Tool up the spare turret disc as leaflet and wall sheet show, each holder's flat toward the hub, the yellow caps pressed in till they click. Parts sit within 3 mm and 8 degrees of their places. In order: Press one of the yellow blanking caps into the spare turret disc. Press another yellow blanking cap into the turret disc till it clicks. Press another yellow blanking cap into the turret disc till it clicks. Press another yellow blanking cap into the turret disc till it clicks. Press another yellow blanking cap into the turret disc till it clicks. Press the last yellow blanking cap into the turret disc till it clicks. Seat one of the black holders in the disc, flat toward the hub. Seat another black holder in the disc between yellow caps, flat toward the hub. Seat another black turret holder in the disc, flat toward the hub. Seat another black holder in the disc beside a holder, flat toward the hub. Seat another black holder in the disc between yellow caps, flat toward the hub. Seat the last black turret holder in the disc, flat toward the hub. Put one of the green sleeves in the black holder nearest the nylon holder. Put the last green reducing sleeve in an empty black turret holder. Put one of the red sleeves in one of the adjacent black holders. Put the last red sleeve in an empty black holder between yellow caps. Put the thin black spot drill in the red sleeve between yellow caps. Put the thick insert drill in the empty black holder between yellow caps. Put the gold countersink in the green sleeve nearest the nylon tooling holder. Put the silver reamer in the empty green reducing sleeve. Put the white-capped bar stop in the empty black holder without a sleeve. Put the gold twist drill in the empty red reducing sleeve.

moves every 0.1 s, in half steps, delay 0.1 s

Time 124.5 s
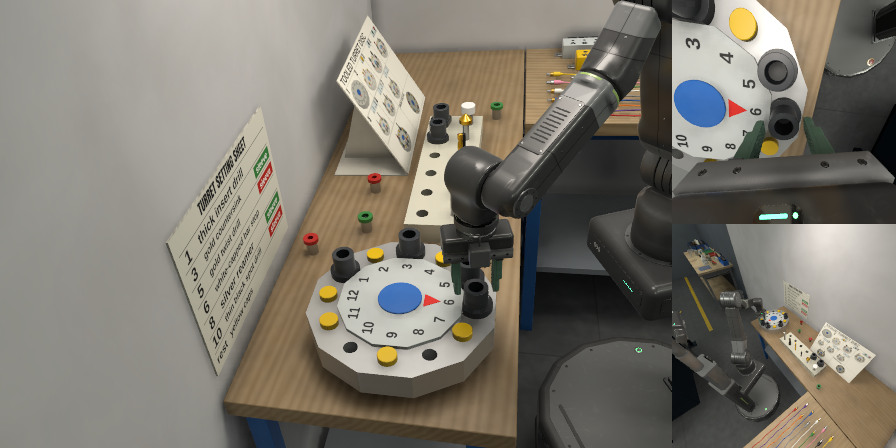C537 R534695452500600501600500498053e605583481

R504454569500516500507
R505462593500522500500
R506476605500524500500
R504484608500526500500
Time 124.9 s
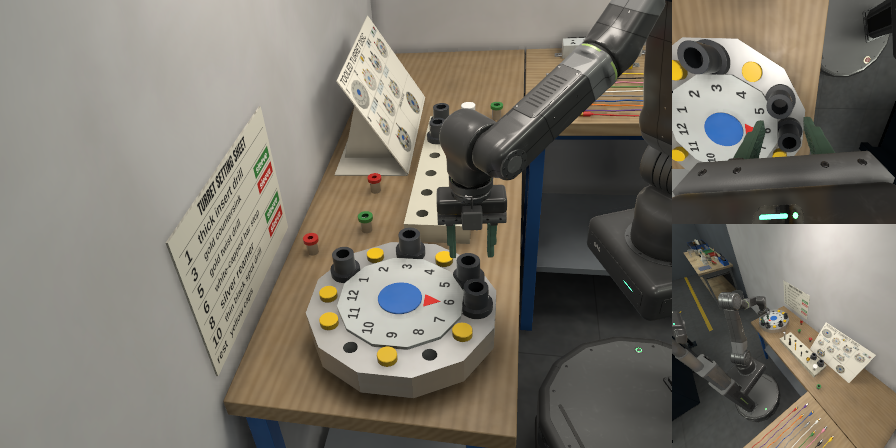C537 R535687471500600500598500483053e611579490

R502486608500526500500
R505488610502526500500
R505488610502526500500
R505490610500526500500
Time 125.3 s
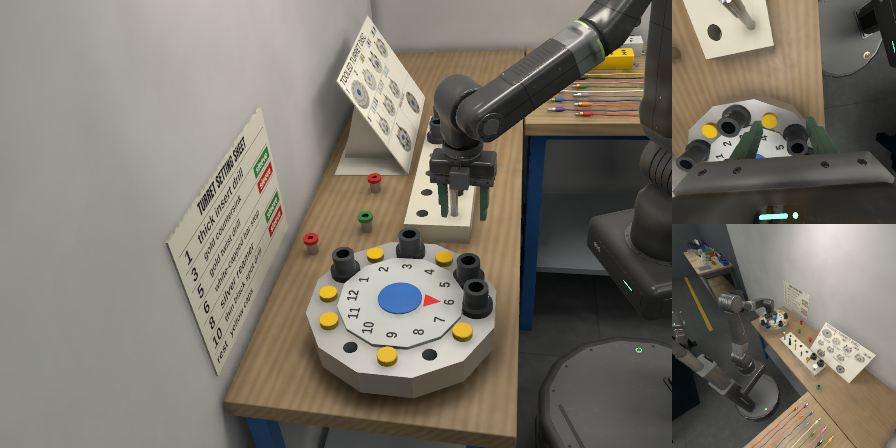C537 R535684495500600500593500463060e614578498

R505490610500526500500
R504488608502526500500
R502488608502526500500
R502490608502526502500
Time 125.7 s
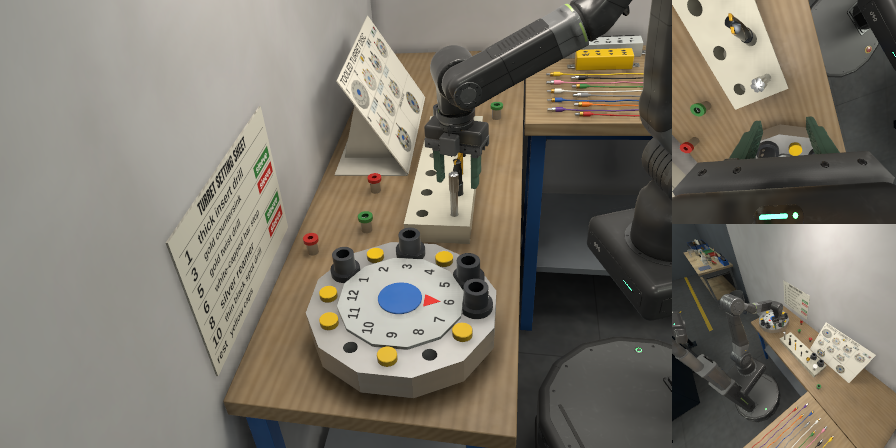C537 R536682519500600499584499445060e615577505

R505490610502526502500
R505488610502526500500
R502488608502526500500
R502490608502526500500
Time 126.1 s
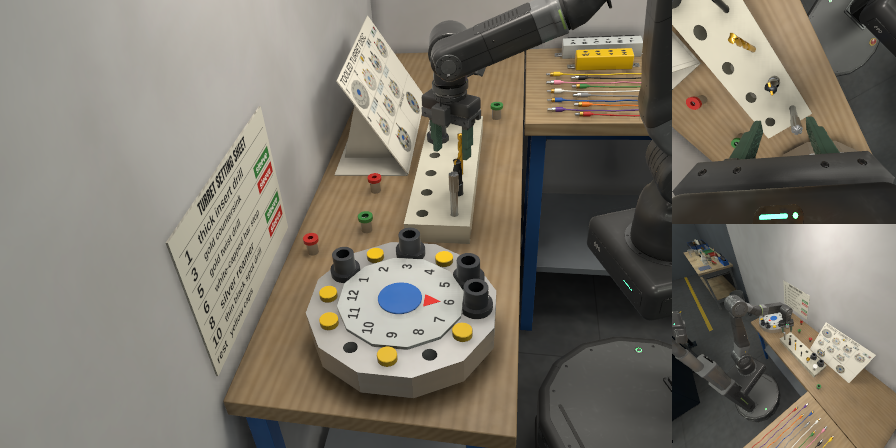C537 R537680543500600499571500430060e612578511

R504492608502526500500
R502492608502528500500
R502494608502528500500
R504498608500526500500
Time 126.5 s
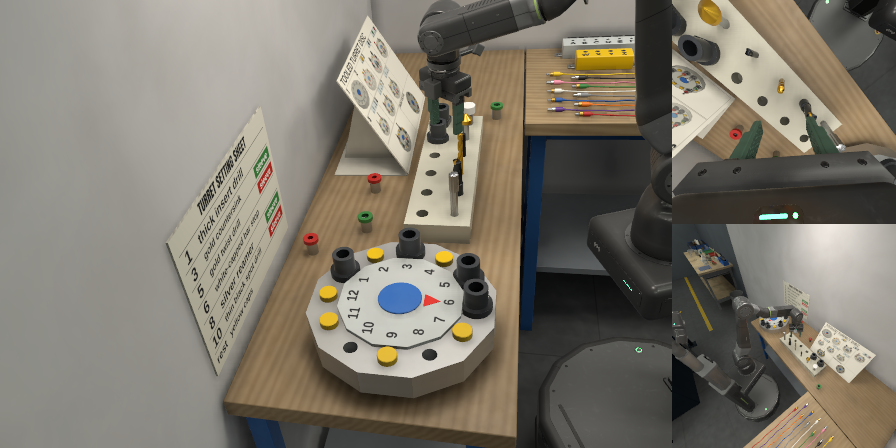C537 R537678567500600500555500416060e607581520

R504502608500526500500
R504506608502526500500
R504514606502526500500
R505526601502526500500
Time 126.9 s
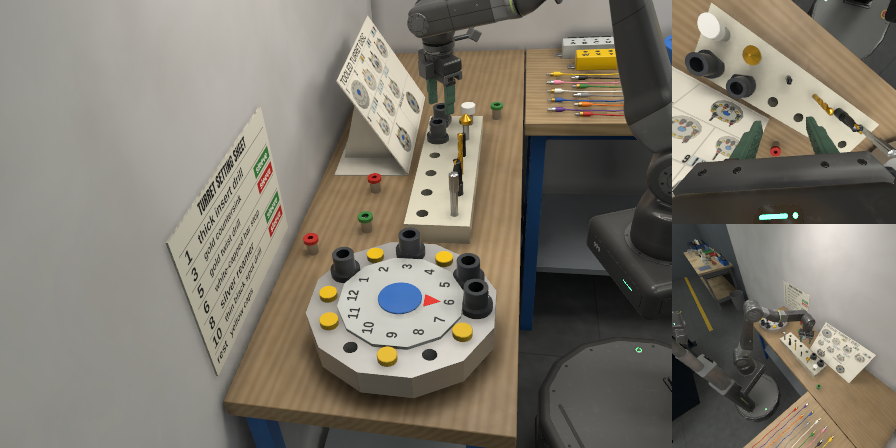C537 R538680591500600499537499407060e600586532

R505538595502526502500
R503554577502522502500
R503564557500518500500
R501560533500512500500
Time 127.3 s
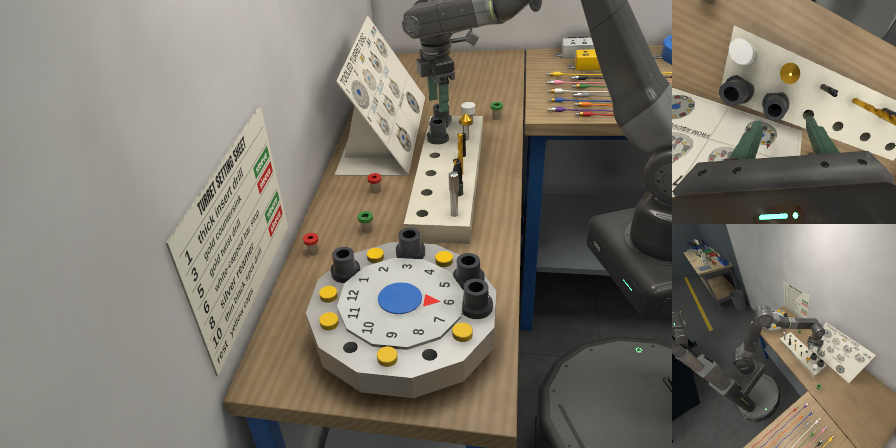C537 R538691609500600499521499402060e592594545

R503548512502506502500
R502524502502502502500
hold
hold
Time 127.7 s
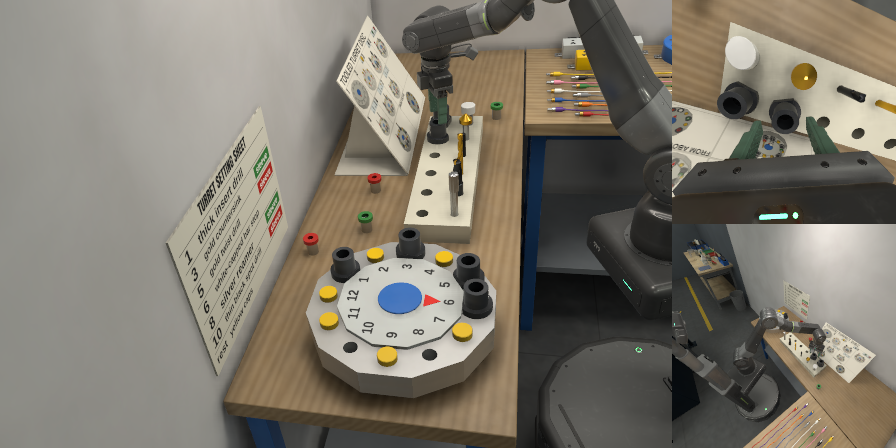C537 R538698611500600500518500402060e590596547

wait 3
R503498495
hold
R501498496
hold
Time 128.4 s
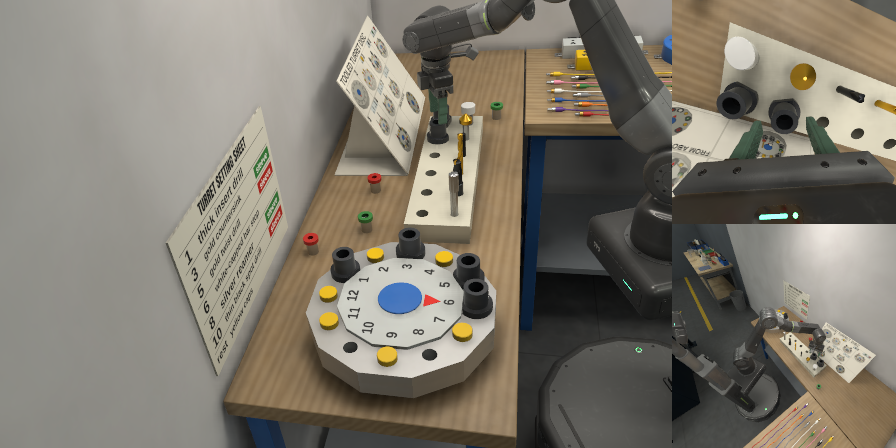C537 R539698611500600500518500402060e591596547

hold
R500516498
R500534498
R500538498
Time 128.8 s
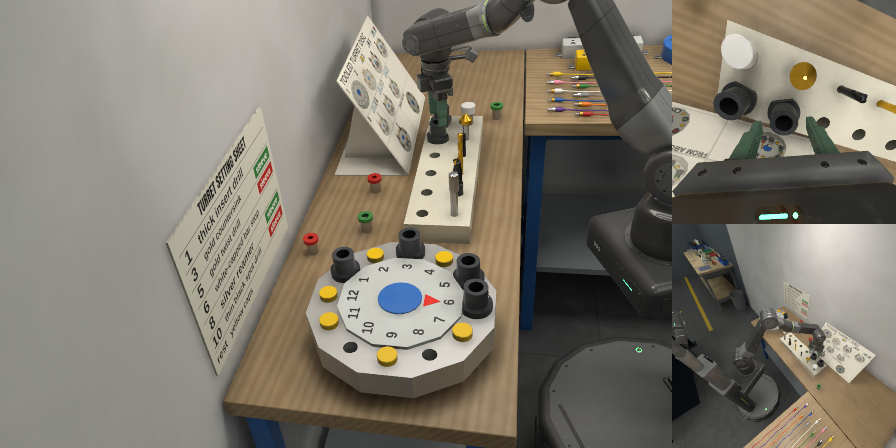C537 R538702610500600500518500402060e589598548

R502528498500500500466
R502516498
R502506498
hold
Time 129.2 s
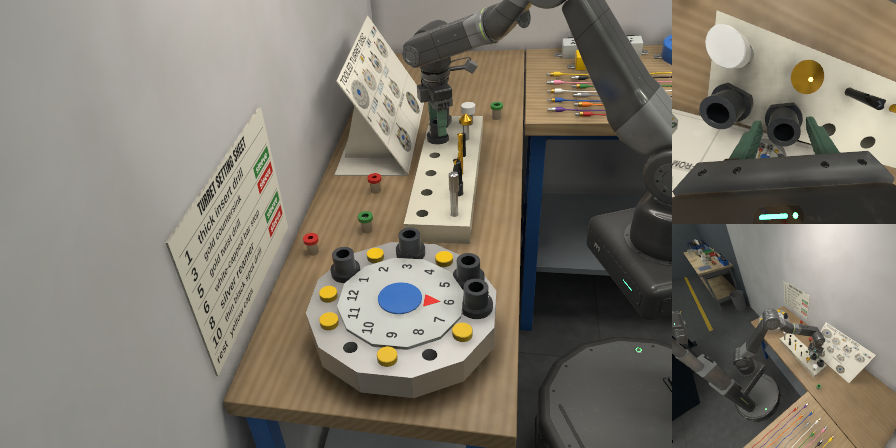C537 R538707610500600500518500402050e588599549

R502500500
hold
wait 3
R502476500
R502450500
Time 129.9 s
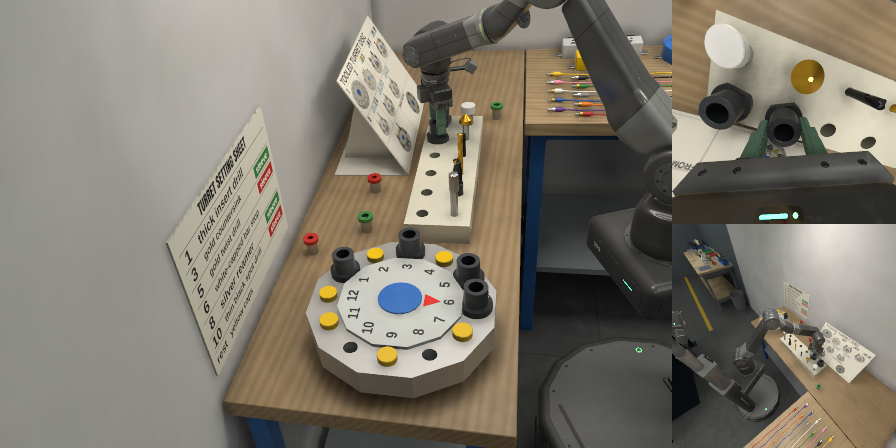C537 R538707610500600499518499402042e588599549

R502422498
R502406491
R496414464502492500500
R493434432502482500500
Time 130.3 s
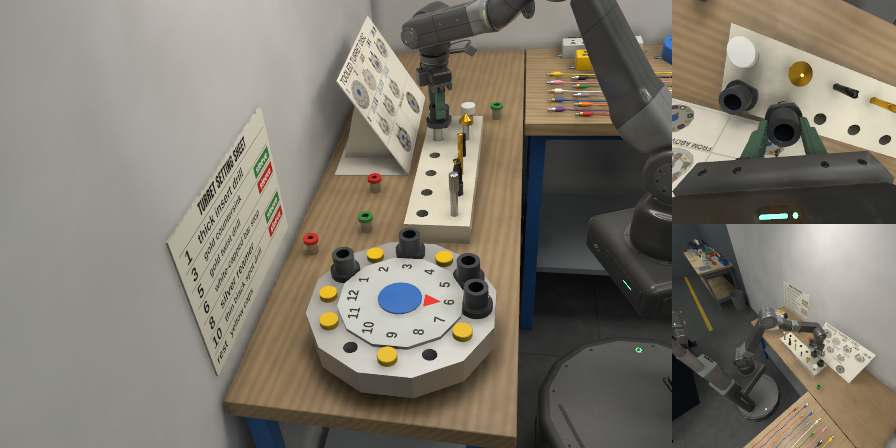C537 R538690609500600500519500402042e593593543

R487456409500478500500
R487470400500476500500
R487478398500474500500
R487480398498474500500
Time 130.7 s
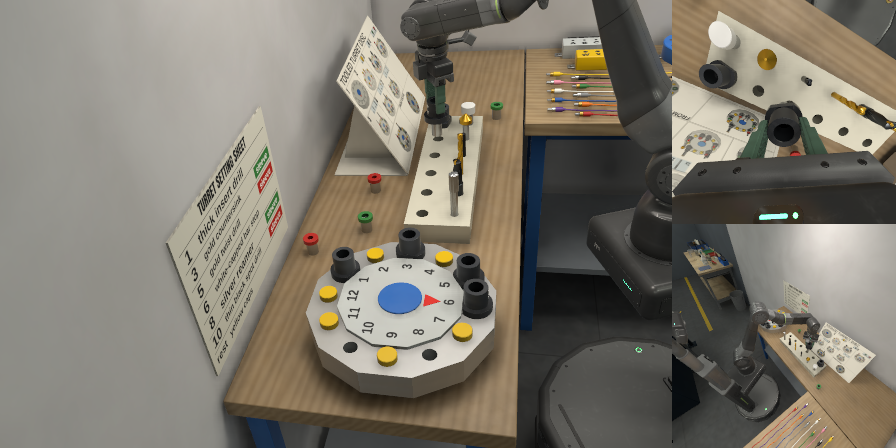C537 R534682586501600501538500407042e598586530

R487482398498474500500
R489482398500474500500
R488480396500474500500
R486480396500474502500
